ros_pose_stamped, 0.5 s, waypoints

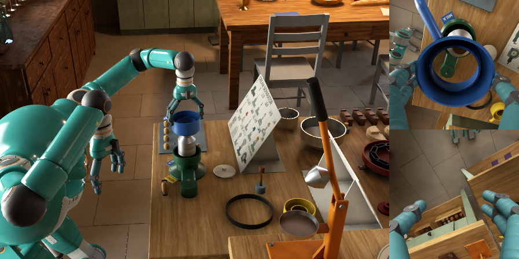R 357 -203 1113, 0 1 -100, 17 99 1, 86, tips 0 -53 145, 12 51 147, -12 51 147. L 454 340 1012, -1 -1 -100, 87 49 -1, 103, tips 0 62 146, 12 -58 147, -12 -58 147. Base. Camera 808 -1148 1871, -18 84 -51, 98 20 -2
right_pose: {position: {x: 0.3572, y: -0.2032, z: 1.1134}, orientation: {x: 0.086, y: 0.996, z: 0.007, w: 0.002}}
right_gripper: {position: 0.0862}
right_thumb: {thumb_x: 0.0000, thumb_y: -0.0525, thumb_z: 0.1454}
right_index: {index_x: 0.0115, index_y: 0.0509, index_z: 0.1469}
right_middle: {middle_x: -0.0115, middle_y: 0.0507, middle_z: 0.1466}
left_pose: {position: {x: 0.4537, y: 0.3400, z: 1.0122}, orientation: {x: 0.503, y: 0.865, z: -0.007, w: 0.000}}
left_gripper: {position: 0.1027}
left_thumb: {thumb_x: 0.0000, thumb_y: 0.0617, thumb_z: 0.1460}
left_index: {index_x: 0.0115, index_y: -0.0582, index_z: 0.1473}
left_middle: {middle_x: -0.0115, middle_y: -0.0579, middle_z: 0.1474}
base: {forward: 0.0000, left: 0.0000, turn_left: 0.000}

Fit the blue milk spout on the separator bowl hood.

right_pose: {position: {x: 0.3572, y: -0.2035, z: 1.1134}, orientation: {x: 0.086, y: 0.996, z: 0.006, w: 0.002}}
right_gripper: {position: 0.0867}
right_thumb: {thumb_x: 0.0000, thumb_y: -0.0522, thumb_z: 0.1455}
right_index: {index_x: 0.0115, index_y: 0.0518, index_z: 0.1468}
right_middle: {middle_x: -0.0115, middle_y: 0.0511, middle_z: 0.1466}
left_pose: {position: {x: 0.4489, y: 0.3724, z: 1.0044}, orientation: {x: 0.502, y: 0.865, z: -0.005, w: -0.001}}
left_gripper: {position: 0.0877}
left_thumb: {thumb_x: 0.0000, thumb_y: 0.0413, thumb_z: 0.1473}
left_index: {index_x: 0.0115, index_y: -0.0415, index_z: 0.1483}
left_middle: {middle_x: -0.0115, middle_y: -0.0423, middle_z: 0.1484}
base: {forward: 0.0001, left: 0.0003, turn_left: 0.000}
